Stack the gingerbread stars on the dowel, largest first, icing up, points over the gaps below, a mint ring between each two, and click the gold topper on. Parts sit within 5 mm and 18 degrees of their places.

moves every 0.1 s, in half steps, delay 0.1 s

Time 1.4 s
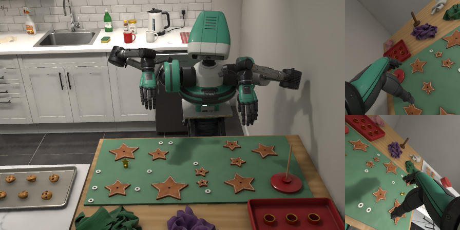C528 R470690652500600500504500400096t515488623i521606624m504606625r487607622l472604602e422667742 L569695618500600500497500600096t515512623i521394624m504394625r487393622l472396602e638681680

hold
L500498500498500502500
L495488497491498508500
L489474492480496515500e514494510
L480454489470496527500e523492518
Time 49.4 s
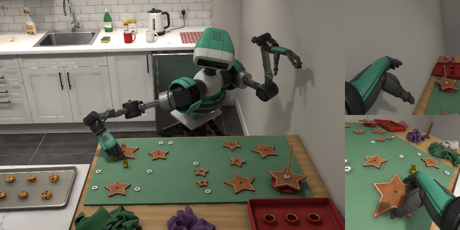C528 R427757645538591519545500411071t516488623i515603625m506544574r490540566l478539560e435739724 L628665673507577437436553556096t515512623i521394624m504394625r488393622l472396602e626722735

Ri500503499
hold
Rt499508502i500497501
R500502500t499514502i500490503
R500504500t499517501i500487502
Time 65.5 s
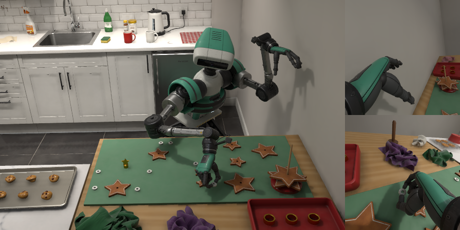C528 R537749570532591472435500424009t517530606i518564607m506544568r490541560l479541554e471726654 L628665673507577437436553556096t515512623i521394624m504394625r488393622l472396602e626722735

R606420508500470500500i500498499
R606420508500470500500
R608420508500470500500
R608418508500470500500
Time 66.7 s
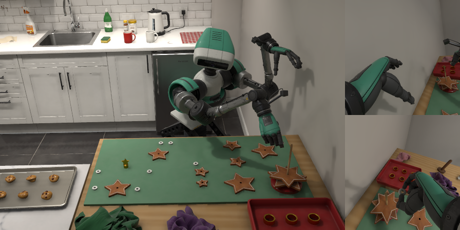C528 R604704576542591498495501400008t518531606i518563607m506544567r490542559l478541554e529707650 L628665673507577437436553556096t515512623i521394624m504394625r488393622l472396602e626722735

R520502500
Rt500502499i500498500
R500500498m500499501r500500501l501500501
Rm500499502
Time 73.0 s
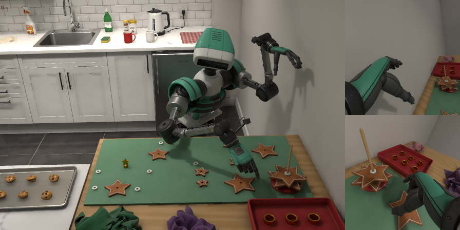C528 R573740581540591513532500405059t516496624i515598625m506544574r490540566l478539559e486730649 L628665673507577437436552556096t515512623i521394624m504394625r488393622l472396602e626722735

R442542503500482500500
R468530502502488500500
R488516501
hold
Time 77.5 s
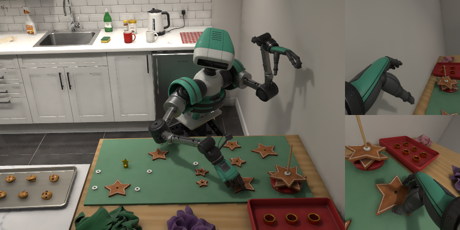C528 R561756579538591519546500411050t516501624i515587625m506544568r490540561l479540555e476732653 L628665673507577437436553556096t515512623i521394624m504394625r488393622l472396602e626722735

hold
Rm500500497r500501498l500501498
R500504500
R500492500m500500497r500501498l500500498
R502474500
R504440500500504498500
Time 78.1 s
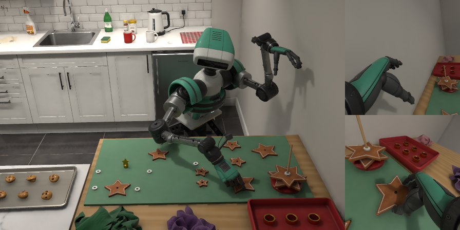C528 R561755579537591520546500411050t515501624i515587625m506544564r490541558l479541552e477732652 L628665673507577437436553556096t515512623i521394624m504394625r488393622l472396602e626722735

R506410499500510498500t501520500m500501499r499501499l500501499
R510386499500512498500
R512378499502514498500e540466481
R514374498502516498500t502519500r500502499e546458481
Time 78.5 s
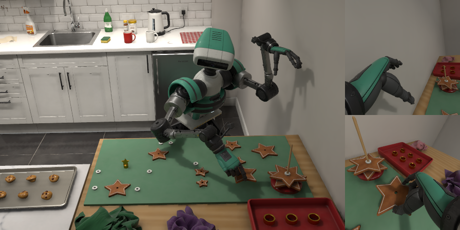C528 R562739578539590517541500409050t515501624i515587625m506545563r490542556l478541551e481729650 L628665673507577437436553556096t515512623i521394624m504394625r488393622l472396602e626722735

R518374496500516498500
R533382492500516498500
R553394486500518498500
R578418479500520498500
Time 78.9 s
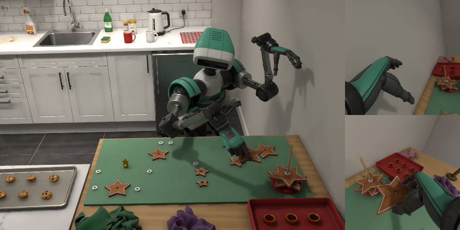C528 R567713577543589513530500405050t515501624i515587625m506545563r490543555l478542551e493720646 L628665673507577437436553556096t515512623i521394624m504394625r488393622l472396602e626722735

R599446472500520498500
R605474472500518498500
R598492473500514498500
R570502480498510498500
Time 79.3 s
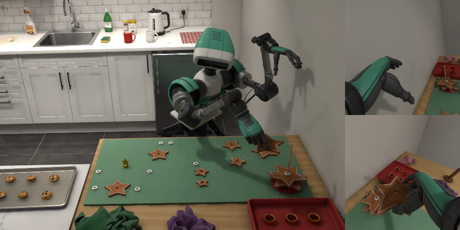C528 R585700572545589508517501401050t516501624i515587625m506545563r490543555l478542551e516707647 L628665673507577437436553556096t515512623i521394624m504394625r488393622l472396602e626722735

R545504487498506500500
R519504492
hold
hold
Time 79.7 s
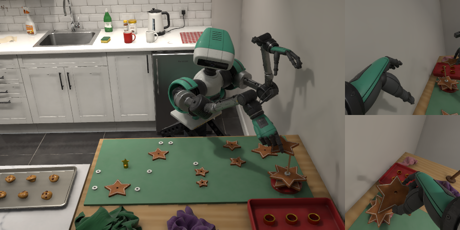C528 R596700569546589506512501401050t516501624i515587625m506545563r490543555l478542551e528699651 L628665673507577437436553556096t515512623i521394624m504394625r488393622l472396602e626722735

hold
hold
hold
R513500509
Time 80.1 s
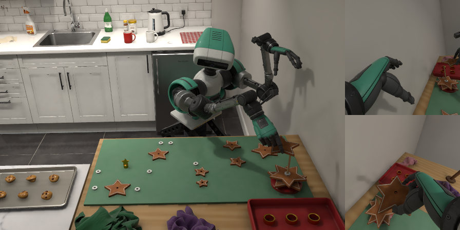C528 R596700569546589506512500401050t516501624i515587625m506545563r490543555l478542551e528700651 L628665673507577437436552556096t515512623i521394624m504394625r488393622l472396602e626722735

R526500517500500498500
R546500529
R559502538
R552502534
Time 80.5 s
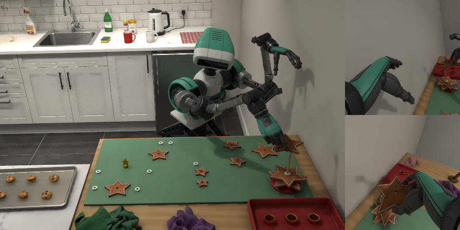C528 R603700573547588506512500401050t516501624i515587625m506545563r490543555l478542551e529701651 L628665673507577437436552556096t515512623i521394624m504394625r488393622l472396602e626722735

R535502524
R516500512
R504502504
R500506500
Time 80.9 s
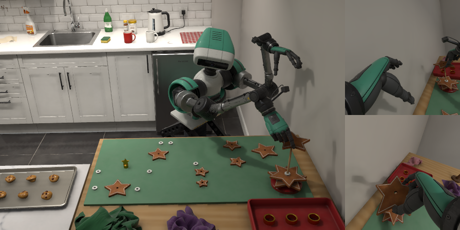C528 R610701577547588506512500401050t516501624i515587625m506545563r490543555l478542551e533702652 L628665673507577437436552556096t515512623i521394624m504394625r488393622l472396602e626722735

R500510500
R500514500
R498516500
R498514500
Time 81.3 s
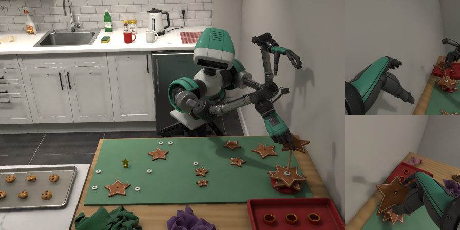C528 R610704577547588506512500401050t516501624i515587625m506545563r490543555l478542551e532704651 L628665673507577437436552556096t515512623i521394624m504394625r488393622l472396602e626722735

R500514502e489506493
hold
hold
hold
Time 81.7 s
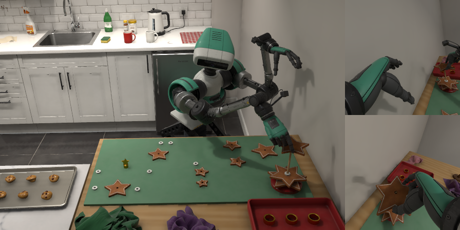C528 R609706577547588506512500401050t515501624i515587625m506545563r490543555l478542551e530706650 L628665673507577437436552556096t515512623i521394624m504394625r488393622l472396602e626722735

hold
hold
R500510500
R500526500
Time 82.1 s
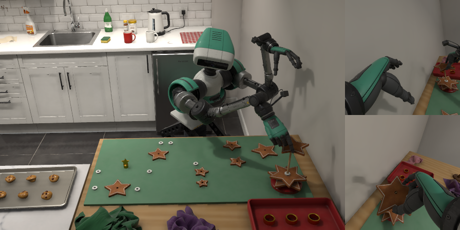C528 R610706577547588506512500401050t515501624i515587625m506545563r490543555l478542551e530706650 L628665673507577437436553556096t515512623i521394624m504394625r488393622l472396602e626722735

R500546500
R500562500
R500570500
R500572500
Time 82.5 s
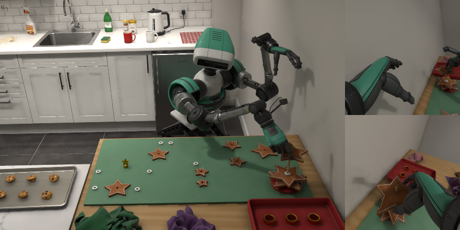C528 R609717577547588506512500401050t515501624i515587625m506545563r490543555l478542551e527713648 L628665673507577437436552556096t515512623i521394624m504394625r488393622l472396602e626722735

R500572500
R500572502
R500566502
R500556500
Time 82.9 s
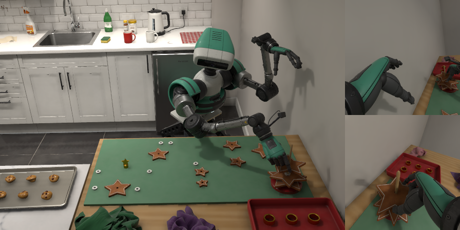C528 R609732577547588506512500401050t515501624i515587625m506545563r490543555l478542551e522723647 L628665673507577437436552556096t515512623i521394624m504394625r488393622l472396602e626722735

R500540500
R500524502
R500510502
R500502500
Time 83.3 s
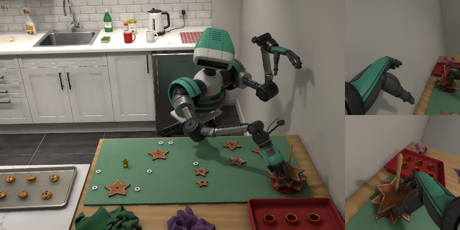C528 R609740577547588506512500401050t515501624i515587625m506545563r490543555l478542551e520728647 L628665673507577437436553556096t515512623i521394624m504394625r488393622l472396602e626722735

hold
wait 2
Rt501516501i501486500m500500501
Rt500506502i500498502m500500503r500499502l500500501
Rt500496501i500511500m500499506r500498504l501499502
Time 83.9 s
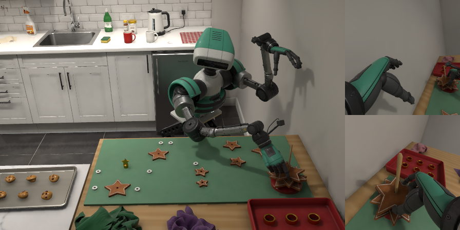C528 R609740577547588506512500401051t516501625i515588626m506545563r490543555l478542551e520728647 L628665673507577437436553556096t515512623i521394624m504394625r488393622l472396602e626722735

Rt500492499i500516498m500501507r500498508l501498505
Rt500490498i500512498m500500506r500499505l501498506
Rt500490498i501508498m500500505l500499505
Rm500499504r500500502l500500504
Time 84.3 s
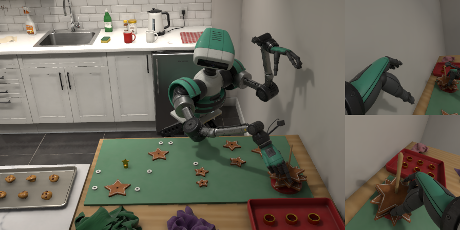C528 R610740577547588506512500401067t515492624i515603624m506544571r490541562l479539557e520728647 L628665673507577437436552556096t515512623i521394624m504394625r488393622l472396602e626722735

Rl500500502
Ri500501500r500500502
R496486500r500500502
R492468499
R468454498500502500500r500499501e477478495
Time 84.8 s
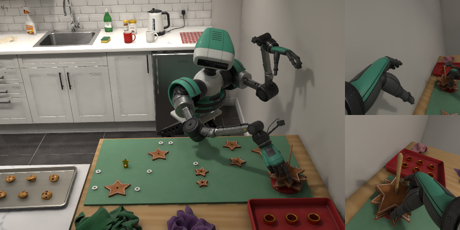C528 R609739577547588506512500401072t516488623i516606624m506544574r490541565l479539559e520728647 L628665673507577437436552556096t515512623i521394624m504394625r488393622l472396602e626722735

R436448499t499506501i499498500
R407454515500504502500t499512501i499493501
R389468535500504502500t500515501i500489501
R383480554500504502500t500513496i500491500
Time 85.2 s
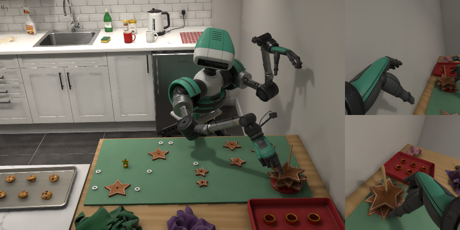C528 R597729578546589505510500401063t515494624i515599626m506544574r490540566l479539559e510725645 L628665673507577437436552556096t515512623i521394624m504394625r488393622l472396602e626722735

R385488566500504502500t500512489i500494498
R387496571502504502500t501512483i500492490e369492531
R387504571502504502500t501509487i501489483e364476546
R385512570502504502500t500507492i501490484e360454564
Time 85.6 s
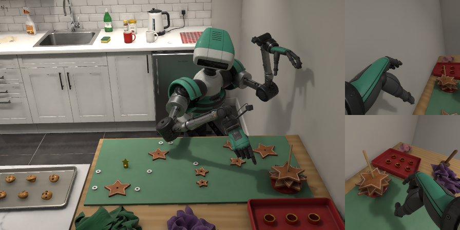C528 R573727590546589502506499400038t516512614i515587623m506544574r490540566l479539559e483726649 L628665673507577437436552556096t515512623i521394624m504394625r488393622l472396602e626722735

R387520569502502504500t500503497i501491491
R391530569502502504500t500504499i500497498
R393540569502504502500t500502500
R397554566502504502500t500503500i500498499m500500499e415414635
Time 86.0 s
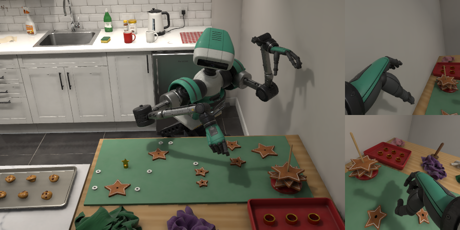C528 R550731604544590501503499400025t516519606i516574608m506544574r490540566l479539559e454713666 L628665673507577437436552556096t515512623i521394624m504394625r488393622l472396602e626722735

R400564562502504502500t500499500i500499500m500499500
R408568555t500500499i500498500m500499500
R415570552502504502500t501504499i501495499m500500498r500500498l500500498
R434554540t500499500i500499500m500501500r499500500l500500501
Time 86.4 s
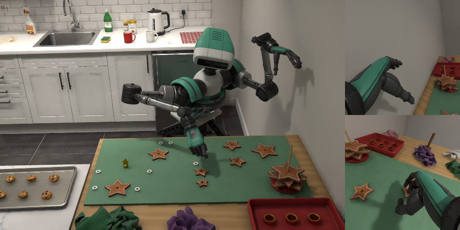C528 R529744617543590500500500400023t516520606i516573608m506543574r490540566l479539559e440698694 L628665673507577437436553556096t515512623i521394624m504394625r488393622l472396602e626722735

R457536527500502502500t500499501i500501500r500500501l500500501
R479518512r500500501
hold
R500502500
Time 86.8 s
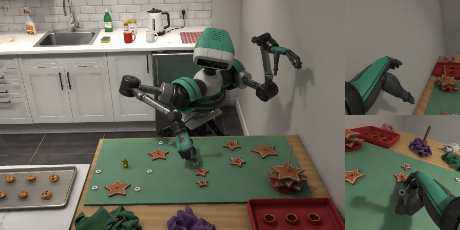C528 R519753623543590499498500400023t516520606i517572607m506544574r490540566l478539560e437695706 L628665673507577437436553556096t515512623i521394624m504394625r488393622l472396602e626722735

R500500500
hold
hold
R499508492
R500520486
